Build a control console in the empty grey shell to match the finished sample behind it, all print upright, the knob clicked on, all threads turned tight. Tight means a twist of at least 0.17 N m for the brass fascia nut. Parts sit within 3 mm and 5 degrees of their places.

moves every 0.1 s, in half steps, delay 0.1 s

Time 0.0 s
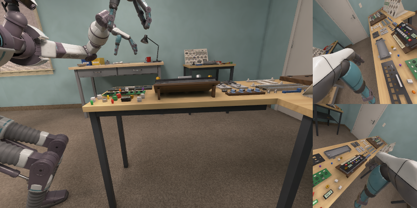C518 R473467408500600500596500529119t521486652i530630654m506630655e431460298 L442487523501600500405501470119t522514652i530370654m506370654e343482590

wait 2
B500501499
B500502498
B501504498
B501505497
B501506496
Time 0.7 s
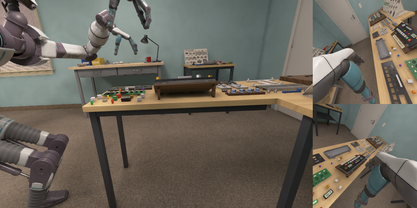C518 R473467408500600500596500529119t521486652i530630654m506630655e430460298 L442487524501600500404501471119t522514652i530370654m506370654e344482591

B501507495
B501508495
B501509494
B501510493
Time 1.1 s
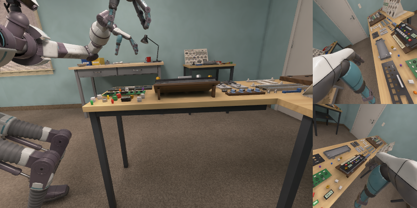C518 R472467409500600500596500527119t521486652i530630654m506630655e428460299 L443487525501600500404501472119t522514652i530370654m506370654e345482593

B502511492
B502513491
B502514491
B502515490
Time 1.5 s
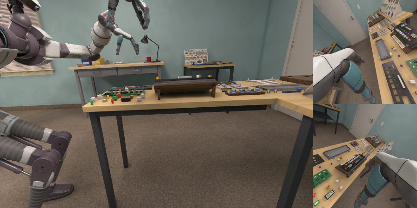C518 R471467410500600500597500525119t521486652i530630654m506630655e424460301 L445487526501600500403501474119t522514652i530370654m506370654e349482597

B502516489
B502517488
B503518488
B503519487
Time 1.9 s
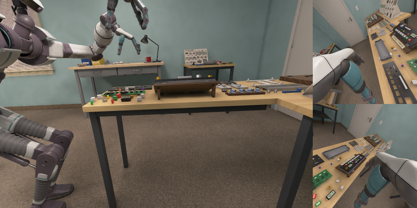C518 R470467411500600500598500522119t521486652i530630654m506630655e419460304 L447487528501600500403501477119t522514652i530370654m506370654e354482602

B503520486
B503521486
B503522485
B504522484
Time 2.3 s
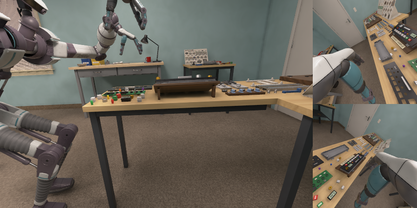C518 R468467413500600500598500518119t521486652i530630654m506630655e413460308 L450487531501600500402501481119t522514652i530370654m506370654e360482608

B504523484
B504525483
B504526482
B504527482
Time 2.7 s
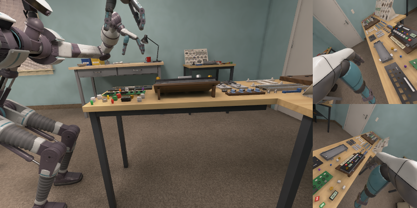C518 R467467415500600500599500513119t521486652i530630654m506630655e406460313 L455487533501600500401501486119t522514652i530370654m506370654e368482615

B504528482
B504528481
B504529480
B505530479
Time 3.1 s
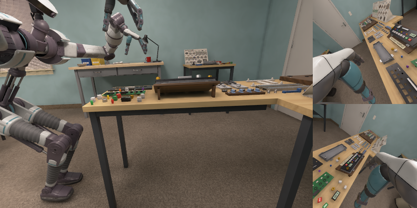C518 R464467417500600500600500507119t521486652i530630654m506630655e398460319 L459487537501600500400501492119t522514652i530370654m506370654e377482623

B505531479
B505531478
B505532478
B505533478
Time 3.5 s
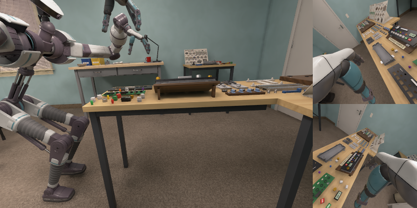C518 R462467420500600500600500501119t521486652i530630654m506630655e390460326 L465487540501600500400501498119t522514652i530370654m506370654e389482631

B505534477
B506534476
B506535476
B506536476
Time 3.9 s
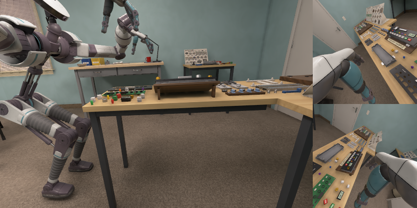C518 R460467424500600500600500494119t521486652i530630654m506630655e381460335 L471487542501600500400501505119t522514652i530370654m506370654e401482639

B506536475
B506536475
B505537475
B506538474
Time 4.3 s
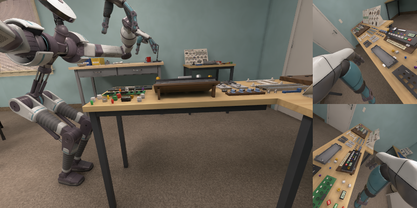C518 R458467427500600500599500486119t521486652i530630654m506630655e373460345 L478487545501600500401501513119t522514652i530370654m506370654e416482647

B506538474
B506538474
B506539473
B507540473
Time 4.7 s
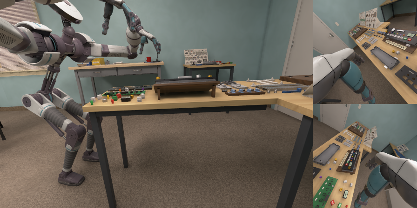C518 R456467432500600500598500478119t521486652i530630654m506630655e364460356 L485487547501600500402501521119t522514652i530370654m506370654e431482654

B507540473
B506540473
B506540472
B507540472
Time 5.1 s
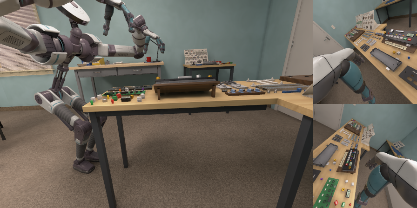C518 R454467436500600500596500470119t521486652i530630654m506630655e357460368 L493487549500600500404500529119t522514652i530370654m506370654e448482659

B507541472
B507541472
B506541472
B506541472
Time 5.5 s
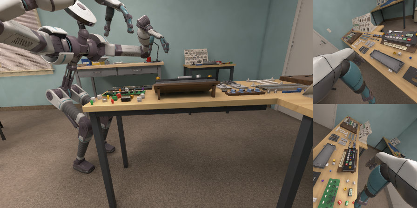C518 R453467441500600500593500462119t521486652i530630654m506630655e350460381 L501487550501600500407501537119t522514652i530370654m506370654e466482664

B507541472
B507541472
B507541471
B507541471
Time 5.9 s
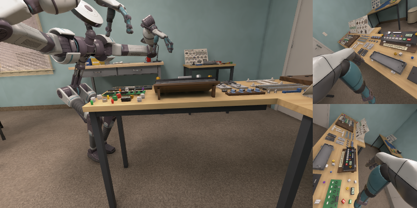C518 R452467445500600500589500454119t521486652i530630654m506630655e345460395 L509487550501600500411501545119t522514652i530370654m506370654e484482667

B507542472
B506542472
B506541472
B507541472
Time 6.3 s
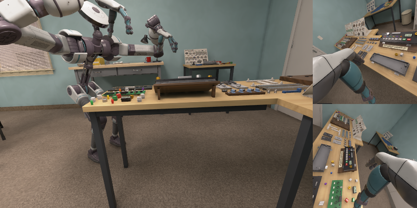C518 R452467450500600500585500447119t521486652i530630654m506630655e340460410 L518487550501600500415501552119t522514652i530370654m506370654e503482668

B507541472
B507540472
B506540472
B506540473
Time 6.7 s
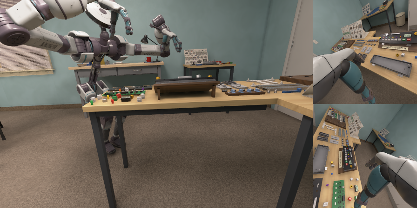C518 R452467455500600500580500440119t521486652i530630654m506630655e337460424 L526487548500600500420501559119t522514652i530370654m506370654e522482667

B506540473
B507540473
B507539473
B506538473
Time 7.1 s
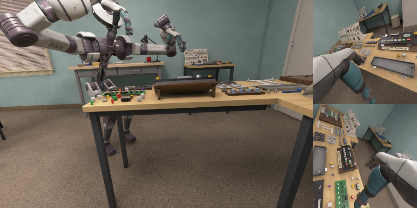C518 R452467460500600500575500433119t521486652i530630654m506630655e335460439 L534487547501600500425501566119t522514652i530370654m506370654e539482666

B506538474
B506538474
B506538474
B506537475
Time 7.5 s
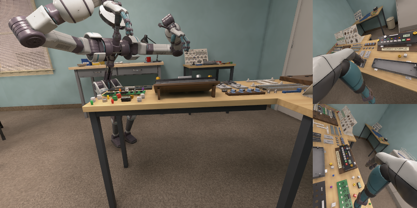C518 R453467464500600500569500428119t521486652i530630654m506630655e335460453 L541487544500600500430501572119t522514652i530370654m506370654e556482662

B506536475
B506536476
B505535476
B505535476
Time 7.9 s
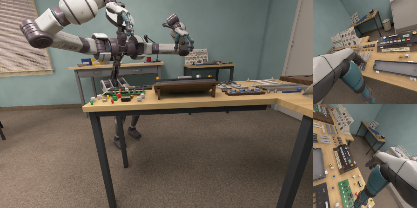C518 R454467469500600500563500423119t521486652i530630654m506630655e335460466 L548487541500600500436501577119t522514652i530370654m506370654e572482658

B505534477
B506533477
B506532478
B505532478
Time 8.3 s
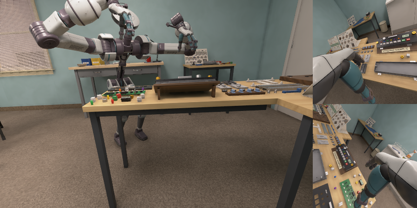C518 R455467473500600500558500418119t521486652i530630654m506630655e337460478 L555487539500600500442501581119t522514652i530370654m506370654e587482653

B504531479
B504531479
B505530480
B505529480
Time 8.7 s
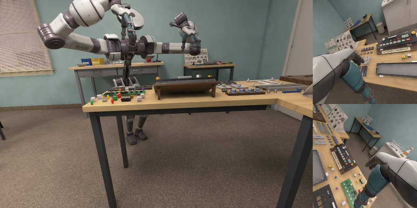C518 R456467476500600500553500415119t521486652i530630654m506630655e339460489 L559487536500600500446500584119t522514652i530370654m506370654e600482648

B504528481
B504527481
B504526482
B504525483
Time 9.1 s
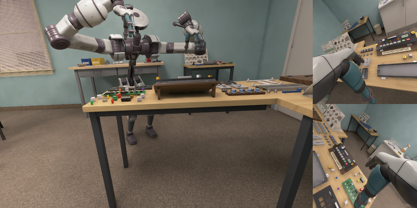C518 R458467479500600500548500412119t521486652i530630654m506630655e341460499 L564487532500600500452500588119t522514652i530370654m506370654e611482642

B504524484
B504523484
B503522484
B503522485
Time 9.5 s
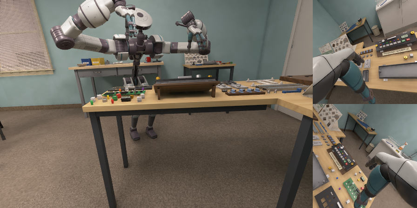C518 R460467481500600500542500409119t521486652i530630654m506630655e344460508 L569487529500600500457501590119t522514652i530370654m506370654e621482636

B503521486
B503519487
B503518488
B503517488
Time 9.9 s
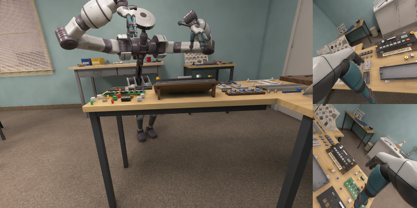C518 R461467484500600500538500408119t521486652i530630654m506630655e346460515 L572487526500600499461501592119t522514652i530370654m506370654e628482631

B502517489
B502516490
B502514490
B502513491
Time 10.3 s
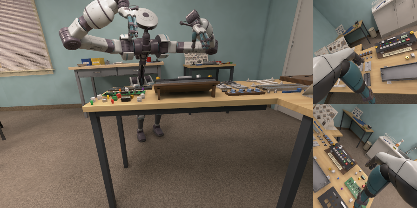C518 R462467485500600500535500406119t521486652i530630654m506630655e349460520 L575487524500600500464501593119t522514652i530370654m506370654e635482627

B502512492
B502511492
B501509493
B501508494
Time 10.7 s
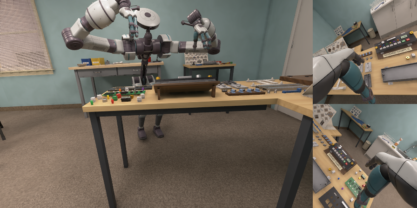C518 R463467486500600500533500406119t521486652i530630654m506630655e350460524 L576487522500600499466501594119t522514652i530370654m506370654e639482624

B501508495
B501507496
B501505497
B500504497
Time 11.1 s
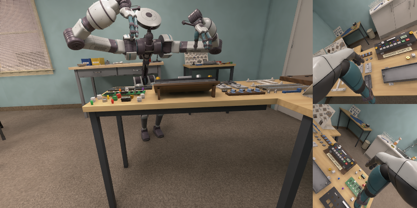C518 R463467487500600500531500405119t521486652i530630654m506630655e351460527 L577487521500600499468501595119t522514652i530370654m506370654e642482622

B500503498
hold
hold
hold
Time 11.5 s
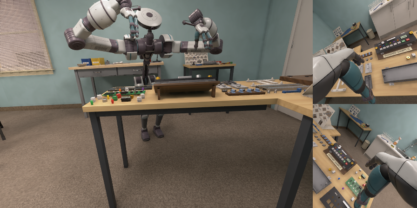C518 R463467488500600500531500405119t521486652i530630654m506630655e352460528 L578487521500600499468501595119t522514652i530370654m506370654e643482621

hold
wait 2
Ri499500500m500498500
Ri497500500m500476498
Ri494500500m501446482
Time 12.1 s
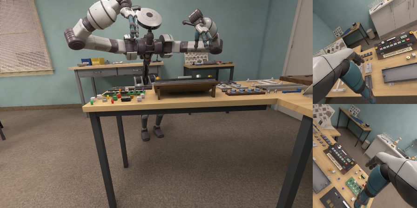C518 R463467487500600500531500405119t521486652i530630654m506630654e352460528 L578487521500600499468501595119t522514652i530370654m506370654e643482621

Ri493500499m502433454
Rm502451448
Rm502478462
hold
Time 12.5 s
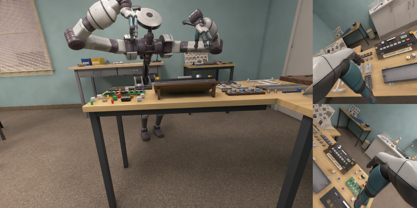C518 R463467487500600500531500405087t521486652i523626654m507560614e352460528 L578487521500600499468501595119t522514652i530370654m506370654e643482621

Rm501498492
Ri499499500m500500494
R498506497500504500500t500503501i499496500 L506500506
R496518493500510500500t500507501i500493500m500500498 L516500514
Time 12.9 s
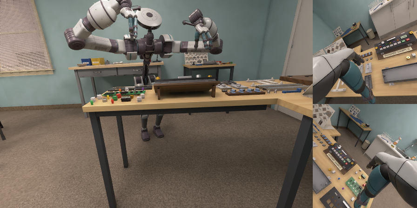C518 R463467487500600500531500405083t521486652i522625654m509554595e352460528 L578487521500600499468501595119t522514652i530370654m506370654e643482621

R491536486500526500500t500510501i500493499 L530500529
R488554477500544500500t500511501i500493499 L545500542
R485568472501564502500t500510500i500493499 L559500553
R484578467499582503500t500511500i500492500e538484474 L565500558
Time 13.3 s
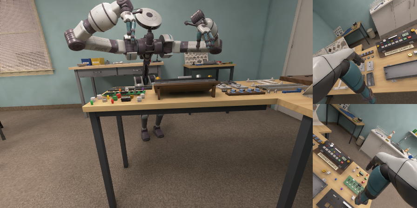C518 R462473485500600501517500401069t522495653i522615655m509554593e353462527 L583487525500600499468501595119t522514652i530370654m506370654e645482631

R483580466498594504500t500511500i500490500 L566500560
R481576467499598506500t500511500i500489500e553422476 L566498560e506474614
R481578467499600506500t500511500i500489500e559388482 L566500560
R475578464496608505500t500510500i500489500e571388481 L567498562
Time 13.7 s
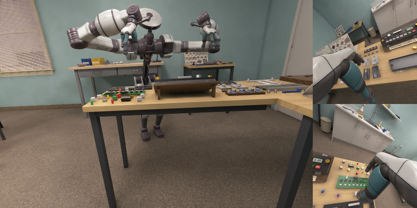C518 R458491478500600501451501413049t522509653i522602655m509554593e361458522 L598487540500600499468501595119t522514652i530370654m506370654e648478655

R477584463496606505500t500510500i500495500e581422475 L567500562
R477586460499600506500t500509500i501495500e581458471 L568500559
R478584462499588506500t500502499i501495499e570480472 L568498559
R483578468499568503500t501512498i502483497m500500497e556496477 L566500560
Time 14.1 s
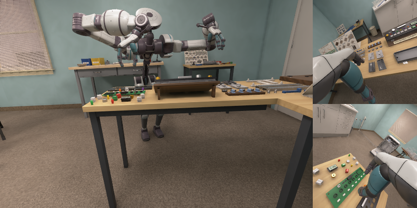C518 R453509470498600500404498473032t522522653i522593655m509554593e377440517 L613487553500600499469501595119t522514652i530370654m506370654e645471679

R489556479498542501500t499500500i500499500m500500501e533506484 L564500561
R495534492t500502500i500500501m500500501e514510491 L565498563
R497518499t499497501i498508502 L565498563
R500506500500500500500i499504500 L567498562
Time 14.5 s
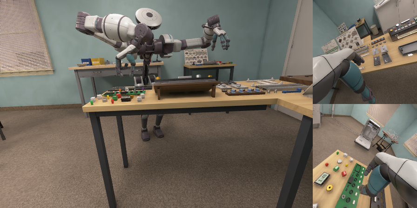C518 R450522465497600500400497508024t522526653i523587654m509554593e384441513 L628487566500600500469501595119t522514652i530370654m506370654e638463701

L565500558
Ri500501500 L560500554e467486554
R500500500 L548500543
L533500529
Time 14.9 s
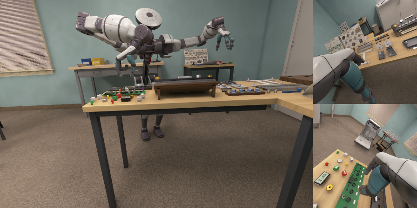C518 R450523465497600500400497508027t521525653i522591654m509554593e384441513 L642487579500600499469501595119t522514652i530370654m506370654e629458715

L517502515
L506500506
hold
L500500500
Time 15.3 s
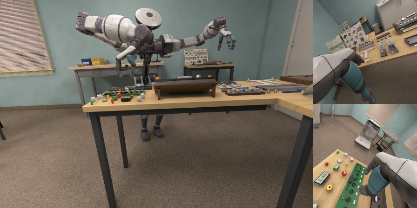C518 R450523465497600500400497508027t521525653i522591655m509554593e384441513 L646487583500600499468501595119t522514652i530370654m506370654e627457719

hold
R498506497
R495518492
R488536481
R481554474500502500500
